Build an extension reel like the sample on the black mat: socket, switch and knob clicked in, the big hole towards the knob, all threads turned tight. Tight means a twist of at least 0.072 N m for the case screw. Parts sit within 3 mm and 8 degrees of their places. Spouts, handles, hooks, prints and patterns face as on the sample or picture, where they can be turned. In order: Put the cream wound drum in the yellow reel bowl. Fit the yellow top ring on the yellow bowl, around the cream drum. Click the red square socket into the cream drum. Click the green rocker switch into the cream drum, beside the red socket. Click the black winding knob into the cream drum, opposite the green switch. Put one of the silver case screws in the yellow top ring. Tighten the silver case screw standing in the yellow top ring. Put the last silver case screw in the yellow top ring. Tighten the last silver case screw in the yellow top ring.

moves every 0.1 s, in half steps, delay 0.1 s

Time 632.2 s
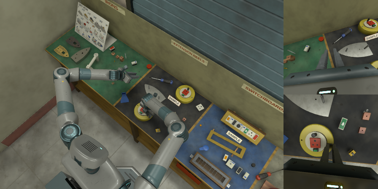C561 R489905420499600500572501431012e529806351 L467885498556571543561500420024e352808449

R507498494502380501500
R509498495502362501500
R509498495501358498500
R510498497503358499500
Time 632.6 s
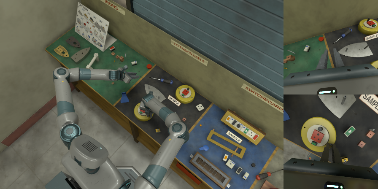C561 R490905419499600500599501488012e530807350 L467885498556571543561500420024e352808449

R509498499503358499500
R508498501502358501500
R507498503500356500500e491504505
R505498504500356500500
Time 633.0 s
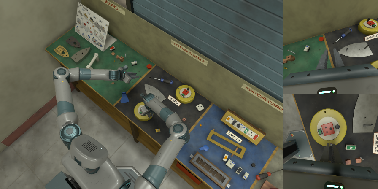C561 R491905420499600500577500564012e531808349 L467885498556571543561500420024e352808449

R502498505503356499500
R500498504503358499500
R500498506503358499500
R500498506501356498500
